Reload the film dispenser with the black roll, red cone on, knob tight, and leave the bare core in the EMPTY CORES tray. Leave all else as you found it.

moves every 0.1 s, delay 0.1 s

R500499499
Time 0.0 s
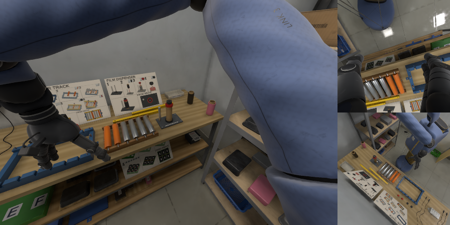C535 R422586307500600500400500494152t500408677i515590678m485590678e521472345

R500498499
R500495499e501497501
R499491499e500493501
R499487499e500488501
R500484499e500485501
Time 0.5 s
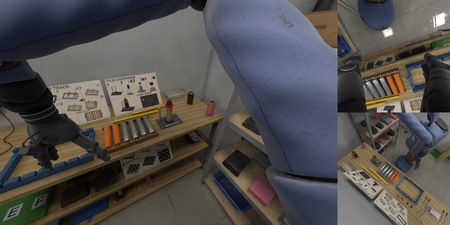C535 R422586308500600500400500494152t500408677i515590678m485590678e521472345

R500480499e501481501
R500476499e501479501
R499473499e501477500
R499472499e502476500
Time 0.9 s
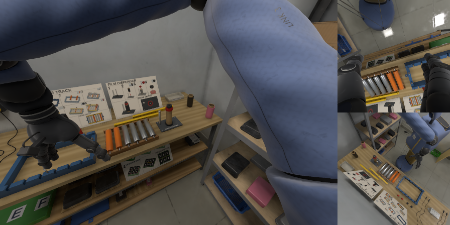C535 R422586308500600500400500494152t500408677i515590678m485590678e521472345

R500473499e501477500
R500476499e501479501
R499478498e500480501
R499478498e500480501
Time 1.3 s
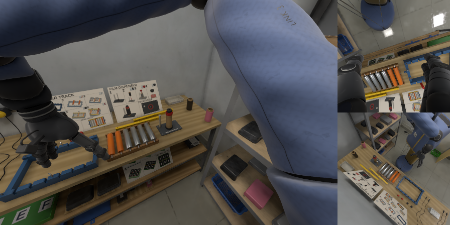C535 R422585308500600500400500494152t500408677i515590678m485590678e521471345

R499479499e500480501
R500478499e501480501
R500478499e501480501
R500479499e501480501
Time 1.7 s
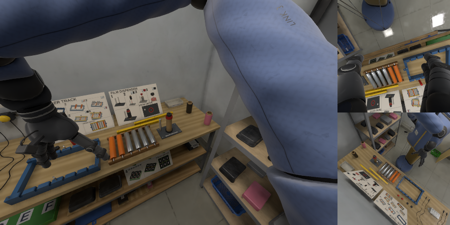C535 R422585307500600500400500494152t500408677i515590678m485590678e521471345

R500480499e500481502
R499478498e500480501
R499477498e500480501
R499477498e501479501
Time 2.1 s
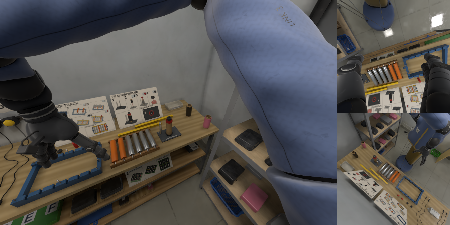C535 R422585307500600500400500494152t500408677i515590678m485590678e521471345

R500478499e501479501
R500477499e501479501
R500478499e501480501
R499479499e501481501
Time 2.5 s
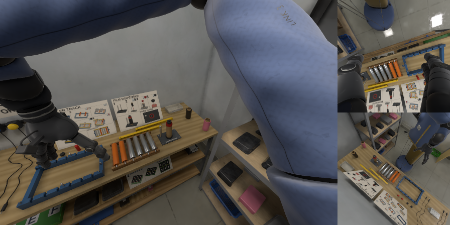C535 R422585307500600500400500494152t500408677i515590678m485590678e521471345

R499480499e500482501
R500479498e501481501
R500479498e501481502
R500478499e501480501
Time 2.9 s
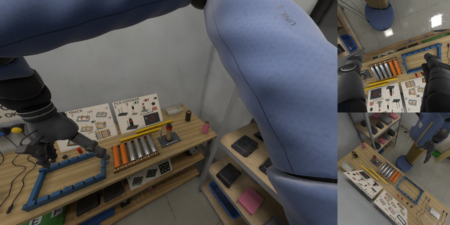C535 R422585307500600500400500494152t500408677i515590678m485590678e521470345

R499478499e500480501
R499478499e501480501
R499479498e500481501
R500480498e501481501
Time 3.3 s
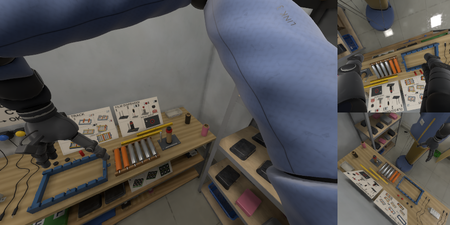C535 R422585307500600500400500494152t500408677i515590678m485590678e521471345

R500479499e501481501
R500479499e501481502
R499479499e500481502
R499482498e499481502
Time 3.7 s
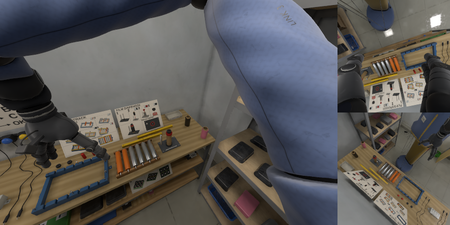C535 R422585307500600500400500494152t500408677i515590678m485590678e521471345

R499485498e499484503
R500489498e500489502
R500494499e501495501
R500497499
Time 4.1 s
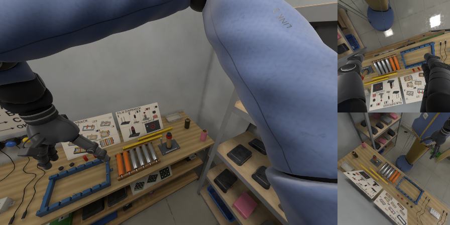C535 R422587307500600500400500494152t500408677i515590678m485590678e521472345

hold
hold
hold
B501501500
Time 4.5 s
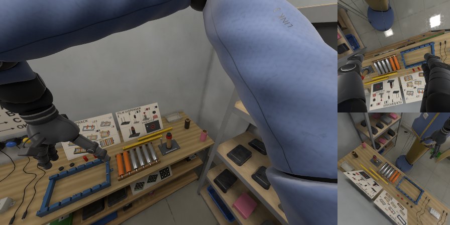C535 R422586307500600500400500494152t500408677i515590678m485590678e521472345

B504507502
B509516505
B514525508
B519534511
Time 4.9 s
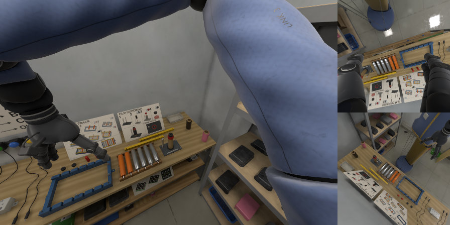C535 R421586308500600500400500494152t500408677i515590678m485590678e520472345

B523542514
B527549516
B530555518
B532559519
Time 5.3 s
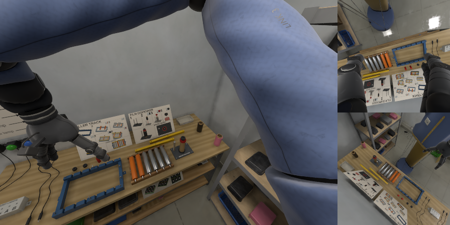C535 R421586308500600500400500494152t500408677i515590678m485590678e523472344

B533561520
B534562520
B533560520
B532558519
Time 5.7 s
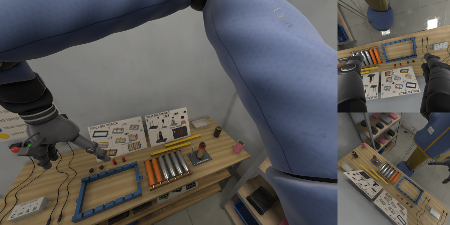C535 R422586307500600500400500494152t500408677i515590678m485590678e525472343

B529554518
B526548516
B523541513
B518532510
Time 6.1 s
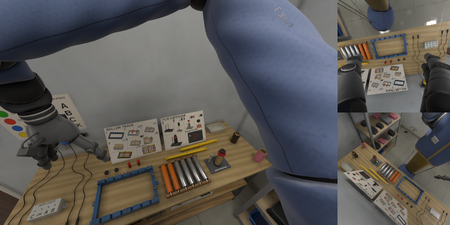C535 R422586307501600500400501494152t500408677i515590678m485590678e525472343

B513524508
B508514505
hold
hold
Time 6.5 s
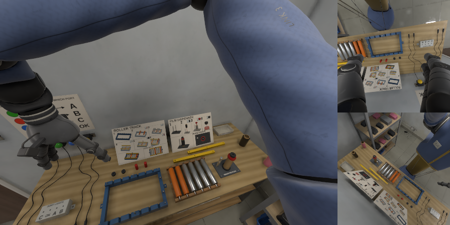C535 R423586307501600500400501494152t500408677i515590678m485590678e523471344

hold
hold
hold
R507503503500499500500t500502500i500498500m500498500
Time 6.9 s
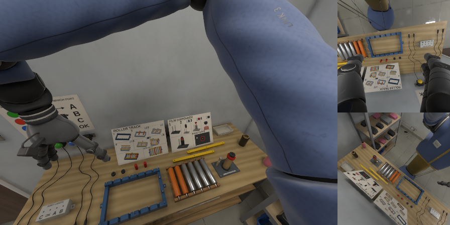C535 R422586307500600500400500494152t500408677i515590678m485590678e520472345

R519506506500498500500t500511500i500489500m500489500
R536510511500497500500t500512500i500488500m500488500
R549513514500496500500t500510499i500489499m500489499e545507516
R556515517500494500500t500508499i500490499m500490499e553508516
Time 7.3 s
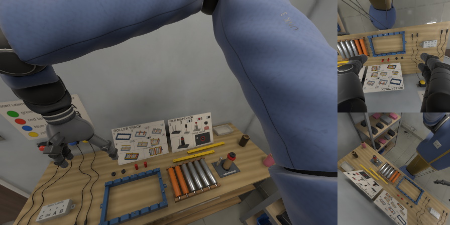C535 R433590311500600500400500490137t500419677i515579679m485579679e529473349

R557516517500493500500t500506500i500489500m500489500e556509514
R556517518500493500500t500506500i500488500m500488500e557511513
R556517518500493499500t500506500i500488500m500488500e557512511
R555517518501492499500t500507500i500488500m500488500e557513508
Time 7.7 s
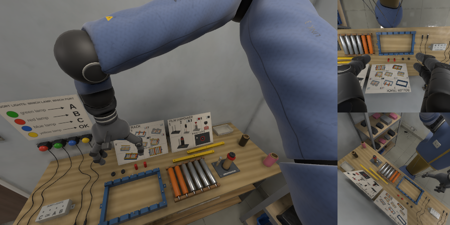C535 R456597319499600499402499480115t500428677i515565678m485565678e551477354

R555517517501492499500t500508500i500488500m500488500e558514505
R556517517500492499500t500509500i500488500m500488500e560515502
R557517518500491499500t500509500i500488500m500488500e561517499
R556518518501491499500t500509500i500488500m500488500e561518496
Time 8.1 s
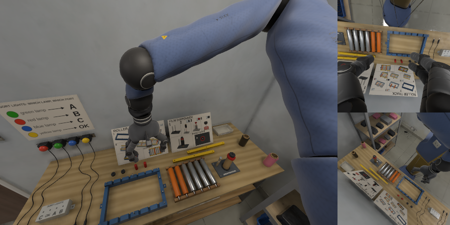C535 R480605326499600499405499469090t500438677i515550678m485550678e576483356

R556518518501491499500t500510500i500488500m500488500e562519493
R555517518500491499500t500510500i500495500m500495500e562520490
R555517518500491499500t500511500i500495500m500495500e563522487
R555518518501491499500t500512500e562524484
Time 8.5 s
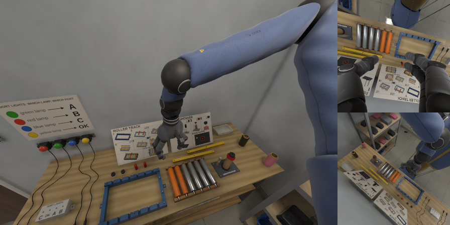C535 R504613334499600499410499456067t500450677i515539678m485539678e602490353

R556518518501490499500t500502500i500499500m500499500e561524479
R556518518501490499500t500507499i500493499m500493499e557511471
R556518518501491499500t500504500i500499500m500499500e554507467
R555517518501491499500t500505500e553515468
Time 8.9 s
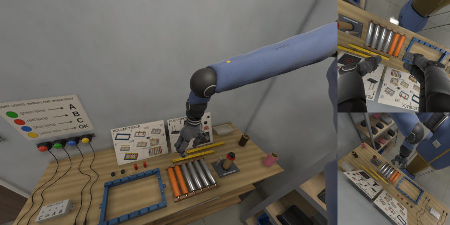C535 R528621342499600499417499444054t500458676i515535678m485535678e627498344

R555517518501491499500t500506499i500497499m500497499e552526469
R556518518501491499500t500501500i500501500m500501500e551529467
R556519519501491499500e548529466
R556519518501491499500e545528464
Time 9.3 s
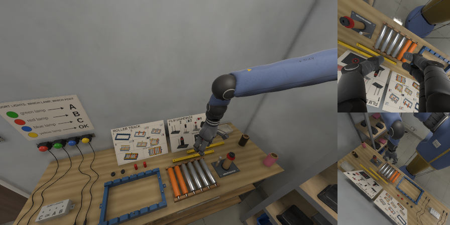C535 R551629350499600499426499433049t500463676i515534678m485534678e648507330

R555519519501491499500e541528464
R554519518501492499500e536528465
R555520518501492498500e534528466
R555520518501493498500e530526467
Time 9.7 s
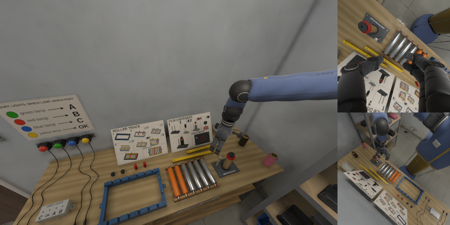C535 R574638358499600499435498424051t500462677i515536678m485536678e665518316

R555521519502493499500e525525468
R555522519501493499500e523524470
R554523518501494499500
R548523516501495499500
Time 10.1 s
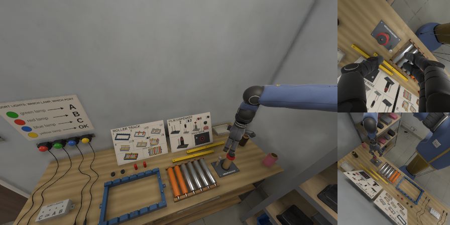C535 R598648366499600499444498417051t500462677i515536678m485536678e676528302

R540522514501496498500
R525519509
R511514505502499499500
R502507501
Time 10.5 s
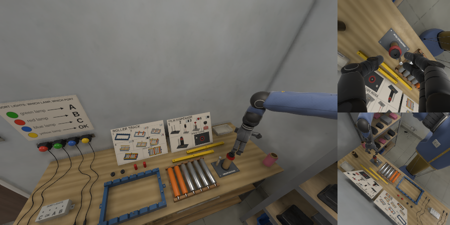C535 R612657370500600499448499415051t500462677i515536678m485536678e680535296

R500502500
hold
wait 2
R498499499
hold
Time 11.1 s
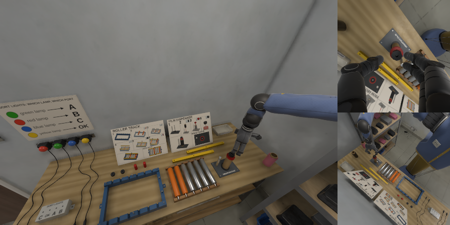C535 R613659371500600500448500414051t500462677i515536678m485536678e681537296

R497498498
R496497498
hold
hold
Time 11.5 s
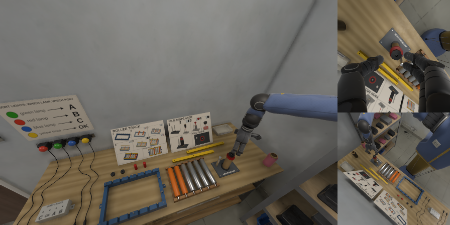C535 R612659371500600500448500414051t500462677i515536678m485536678e681537296

hold
R498504498500491500500
R496510497500481500500
R495513496500471499500
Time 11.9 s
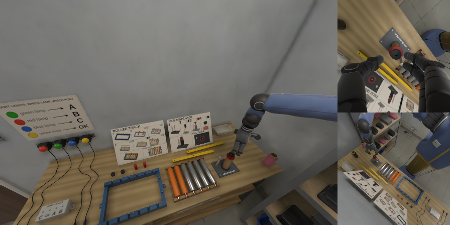C535 R612660371500600500452500412051t500462677i515536678m485536678e681537296

R494514496500465499500e497502507
R494516496500463500500e498502505
R494517496500467500500
R497517496500480500500e500511503
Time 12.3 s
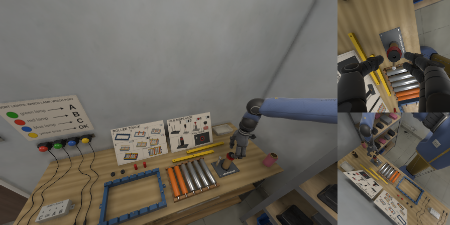C535 R610667370500600500497500400051t500462677i515536678m485536678e679537300

R498514498e502517500
R500509499e504517496
R500504499e504513495
hold
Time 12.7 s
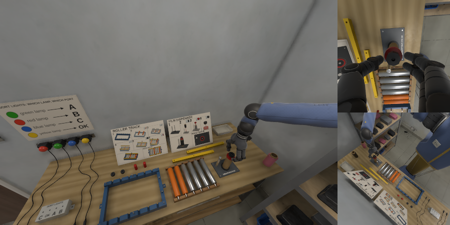C535 R610673369500600499515499401051t500462677i515536678m485536678e679542301

hold
hold
hold
hold
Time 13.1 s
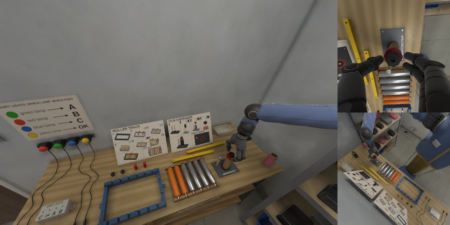C535 R610673369500600500515500401051t500462677i515536678m485536678e680544300

hold
R500498499
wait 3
Rt500508500i500492500m500492500
Rt500512500i500488500m500488500
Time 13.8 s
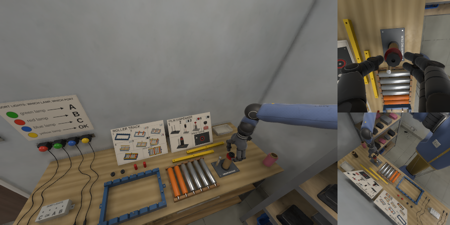C535 R610673369500600500515500401051t500462677i515536678m485536678e680544300

Rt500512500i500488500m500488500
Rt500502500i500499500m500499500
Rt500509496i500496498m500496498
Rt500520492i500488495m500488495
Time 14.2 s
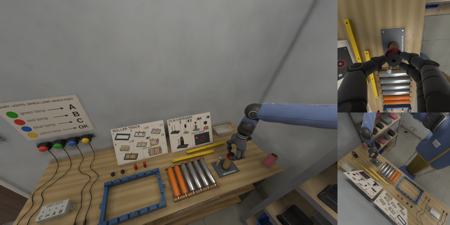C535 R610673369500600500515500401032t500470677i515525678m485525678e680544300

Rt500528488i500482493m500482493
hold
R499497497500489500500t500529488i500482494m500481494
R499497498500471500500
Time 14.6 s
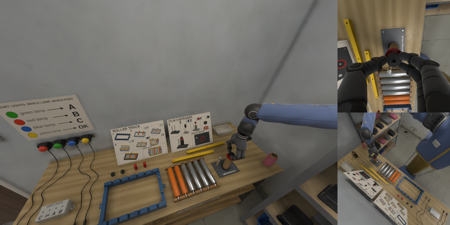C535 R610673369500600500516500401028t500473676i515523676m485524676e680544300

R499497498500457500500
R499497498500451500500e499497501
R499497499500450500500
R499497499501451500500
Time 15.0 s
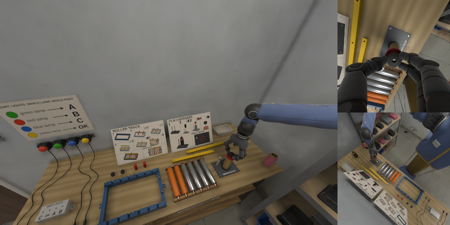C535 R610673369500600499569499427028t500473676i515523676m485524677e679543301

R499497499501451500500
R499497499500451500500e503506496
R499497499500451500500
R499497500500452500500t500527489m500480493
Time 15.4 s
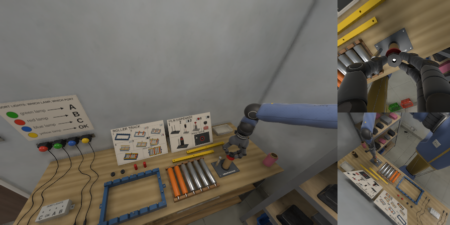C535 R610673369500600500598500480028t500473675i515523677m485524677e679543301

R499497500500452500500
R499497500500452500500e500497500
R499497500501462500500
R499497500501481500500
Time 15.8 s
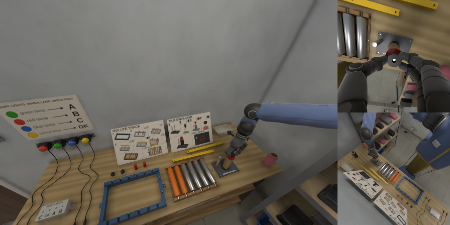C535 R610673369501600499587500549028t500473676i515523677m485524677e679543301

hold
hold
R500497499t500521492i500486495m500485495
R502498498t500507498i500495499m500495499
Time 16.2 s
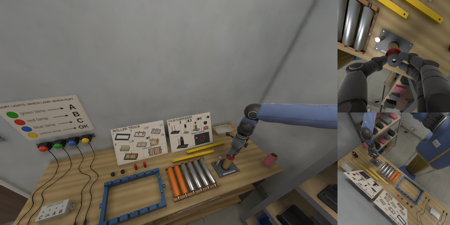C535 R610673369501600500578499563028t500473676i515523677m485524677e679543300

R505498497t500499500i500501500m500501500
R509498496500502500500t500498500i500502500m500502500
R514498494t500499499i500504500m500504500
R518499494500502500500t500499499i500504500m500505500e507501485
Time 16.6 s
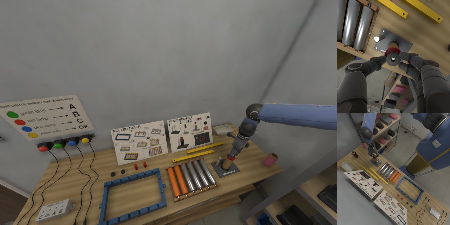C535 R612673368500600500578500562035t500467677i515525677m485525677e682544296

R517499498500502500500e504493490
R514499502500502500500t500502499e497482501
R512498505500502500500e495473504
R512498509500503500500t500505499e493473507
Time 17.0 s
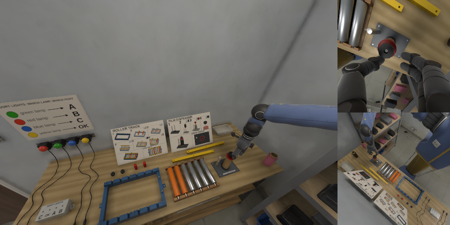C535 R618673368500600500579500561042t500464676i515528677m485529677e682540295

R513498514500503499500e493481509
R508498519500504499500t500506499e494492511
R501498522t500506499e495503512
R492499520500504500500e494509515
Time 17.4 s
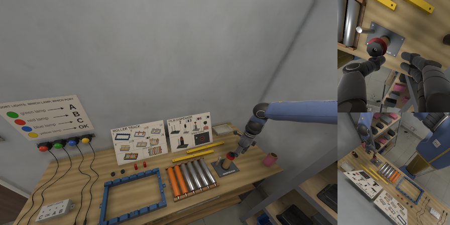C535 R624673373500600500581500559037t500469675i515528677m485529677e679532299

R486499517500504500500t500499500e495511514
R481498511501504500500t500497501e495513513
R479498504501504500500t500496501e497515509
R479498496t500495501e499517505
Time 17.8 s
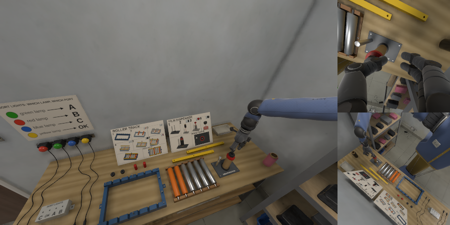C535 R619673380500600499583500555034t500472675i515528677m485529677e676536304

R481499489500503500500t500495501e502518500
R485500482500503500500t500494501e505514494
R490500477500503500500t500493502
R498500473t500493502
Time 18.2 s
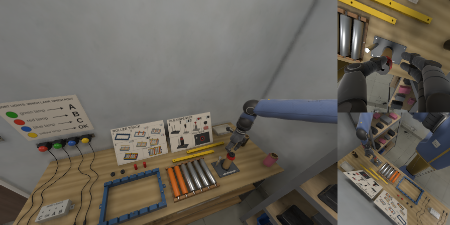C535 R611672377500600501586500551036t500470675i515528677m485529677e678541303

R506500472499502500500
R513501477500502500500
R518500484500502500500t500502499
R520500492500502500500t500504499
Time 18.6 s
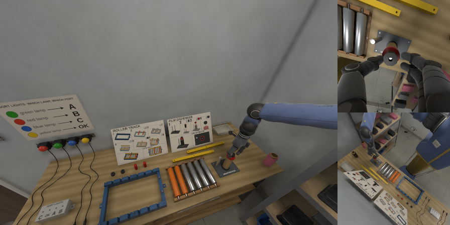C535 R613672369500600500587500549044t500462677i515528677m485529677e682544297

R520499499500503499500t500505499
R518499506500503499500t500507499
R515498513500503500500t500508499
R509498519500503500500t500507498
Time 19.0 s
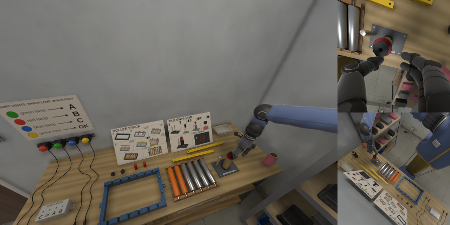C535 R621673368500600500589500546043t500463677i515528677m485529677e684546291

R502498522500503500500t500506499e492494517
R494498522500503499500
R487498518501504499500t500498501
R482498511t500496501
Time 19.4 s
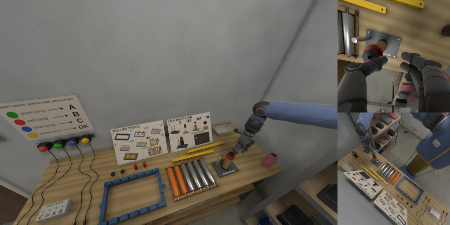C535 R623673376500600499590501543033t500473675i515528677m485529677e681544296

R480498505500503500500t500495501
R479498497500503500500t500494501
R479499490500503500500t500493501
R483499483500503500500t500491501
